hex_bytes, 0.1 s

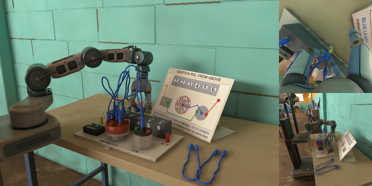R -10 451 1299, -10 98 -15, 83 0 -56, 9, tips 0 -13 156, 98 0 155, 0 15 156, -97 0 156. Base. Camera 529, -1 27 96, 100 2 0

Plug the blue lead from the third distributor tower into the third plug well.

7A17E077D7947126EDFFF800800800800800800800800800800800800800800800
